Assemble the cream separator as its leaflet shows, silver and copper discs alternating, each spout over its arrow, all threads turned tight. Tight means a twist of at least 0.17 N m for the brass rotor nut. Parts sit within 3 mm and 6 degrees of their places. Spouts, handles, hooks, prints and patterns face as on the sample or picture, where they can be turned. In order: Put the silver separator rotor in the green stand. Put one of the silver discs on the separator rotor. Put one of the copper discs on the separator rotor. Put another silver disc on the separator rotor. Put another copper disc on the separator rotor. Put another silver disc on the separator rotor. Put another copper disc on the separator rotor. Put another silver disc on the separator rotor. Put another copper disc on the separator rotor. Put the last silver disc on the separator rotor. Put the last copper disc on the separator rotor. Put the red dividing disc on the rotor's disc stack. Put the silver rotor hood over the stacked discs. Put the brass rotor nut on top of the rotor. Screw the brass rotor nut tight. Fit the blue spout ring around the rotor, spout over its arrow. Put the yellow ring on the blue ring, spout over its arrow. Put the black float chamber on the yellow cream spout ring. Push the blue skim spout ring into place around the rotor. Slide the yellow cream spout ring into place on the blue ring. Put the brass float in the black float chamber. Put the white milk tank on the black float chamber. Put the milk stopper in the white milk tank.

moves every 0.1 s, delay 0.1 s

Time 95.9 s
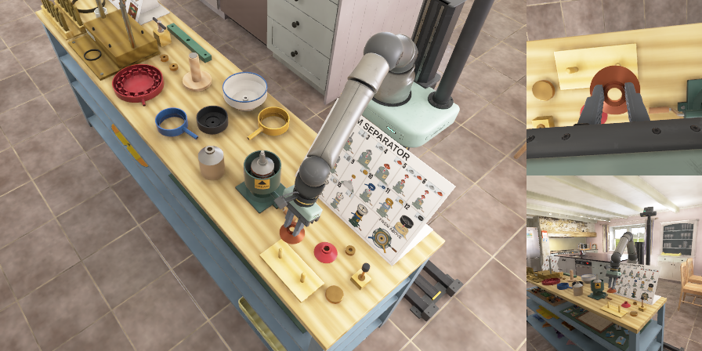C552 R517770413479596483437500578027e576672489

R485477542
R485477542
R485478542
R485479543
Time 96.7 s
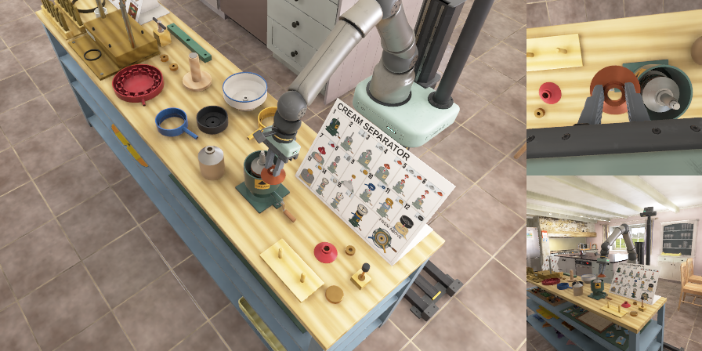C552 R503751452479596483437500578027e575652515

R484488544
R487496536
R490504527
R495509515
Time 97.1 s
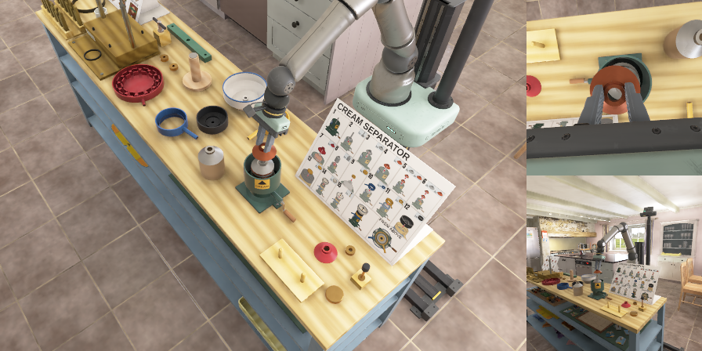C552 R497749468479596483437500578027e574648523

R498509505
R500505501
hold
hold
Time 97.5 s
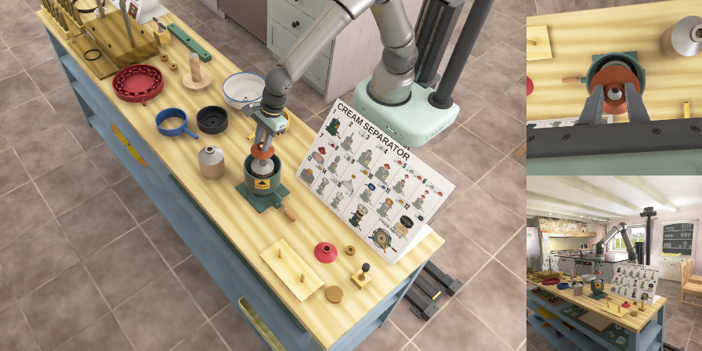C552 R497751470479596483437500578027e573649523

hold
R500509499
R500518500
R500522500
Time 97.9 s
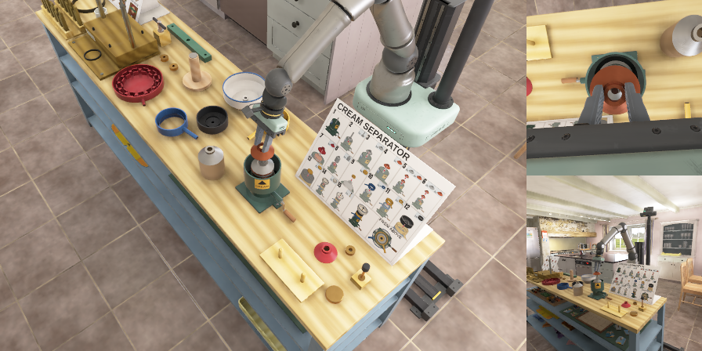C552 R497755470479596483437500578027e572650522

R500522500
R500523500
R500523500
R500518500
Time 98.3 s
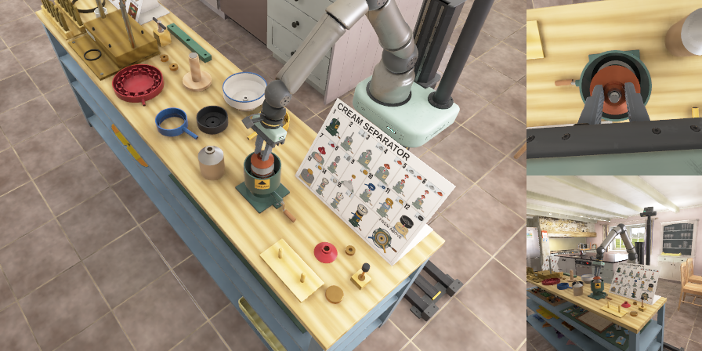C552 R497765469479596483438500578027e568653520

R500511500
R500506500
hold
hold
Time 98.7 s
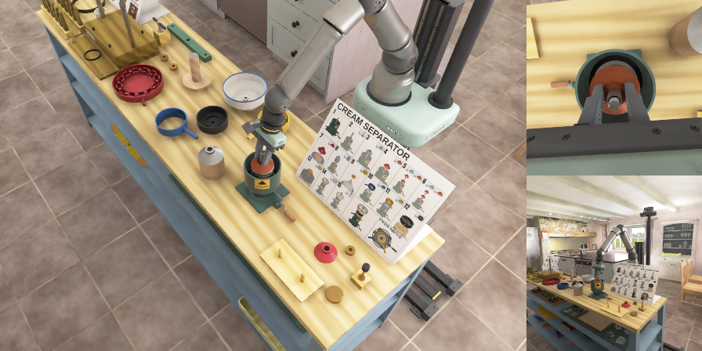C552 R497768469479596483438500578027e567655519

R500500500500500499514
hold
hold
hold
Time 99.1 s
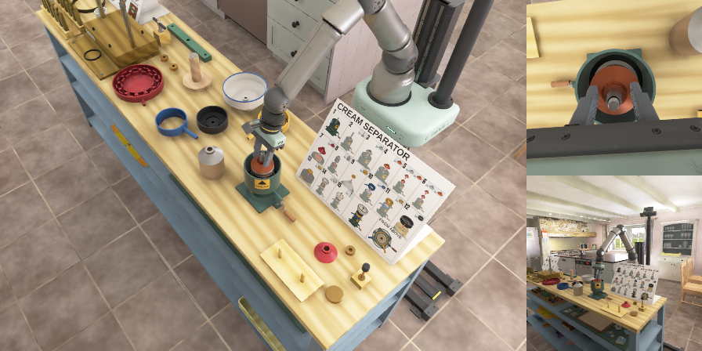C552 R497768469480597483438501578041e566655519

R500495500
R500486500
R503473497
R507460492
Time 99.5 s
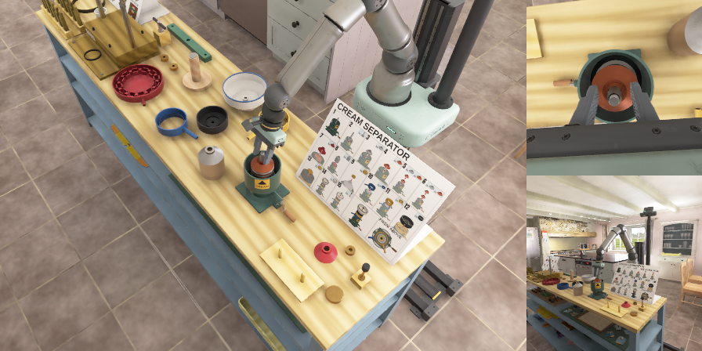C552 R497764469480597483438501578041e568654520

R514461483501500499500
R525475472503500497500
R531494463504500496503
R533511461503500496500
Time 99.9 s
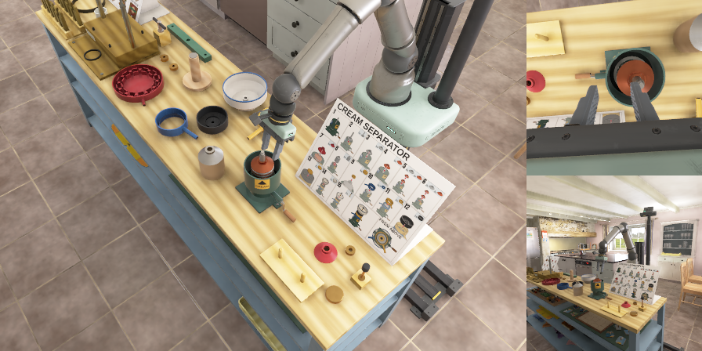C552 R507751457483598487437500578044e577650517

R532522463503500496500
R530528465503500496500
R529531466502500497500
R529532467502500497500
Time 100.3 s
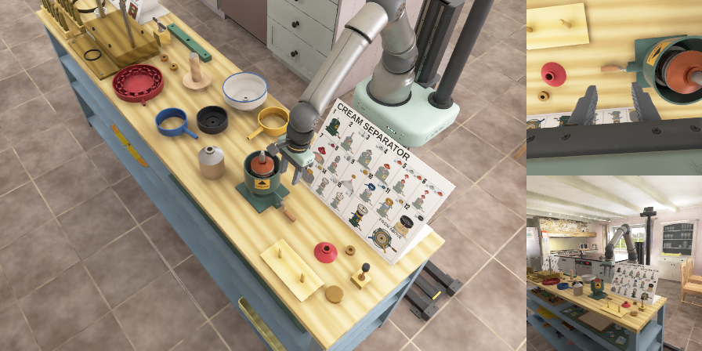C552 R521762442489599491438500578044e577656505

R529533467503500496500
R528534467502500497500
R527534469502500497503
R527534469502500497500
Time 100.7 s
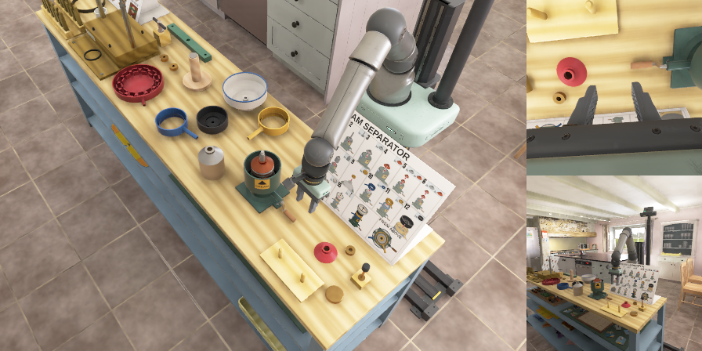C552 R534777427494600495438500578046e578667492

R526536469502500497500
R526537470502500497500
R523535474502500497500
R518531480
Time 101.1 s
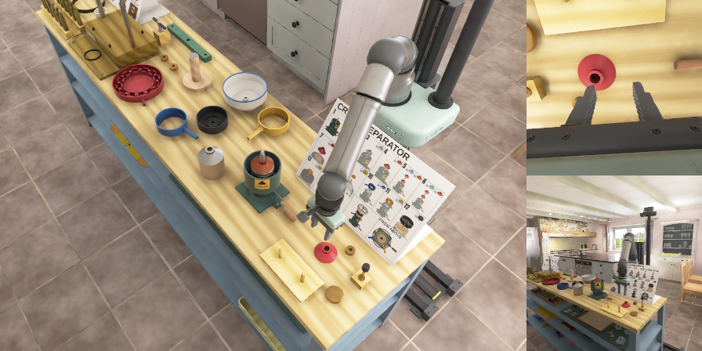C552 R545793414499600499438500578047e579681480

R511524487501500499500
R506516493
R502509498
hold
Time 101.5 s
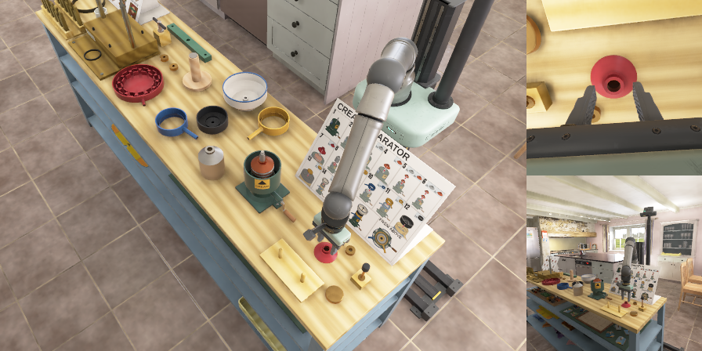C552 R548801410500600500438500578047e579688475

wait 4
R499500500
hold
hold
hold
R500506500
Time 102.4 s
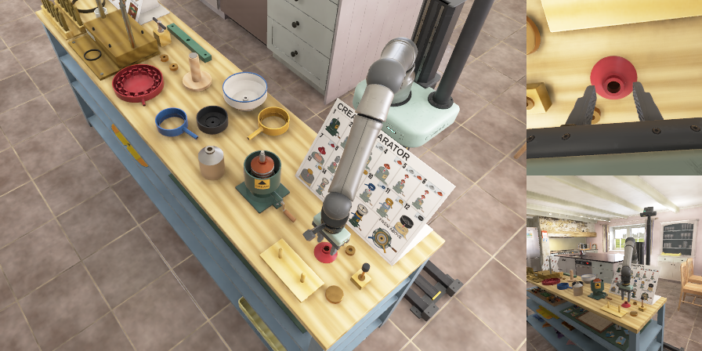C552 R548801410500600500438500578047e579688475

R501512500
R501512500
R501508500
R500505500
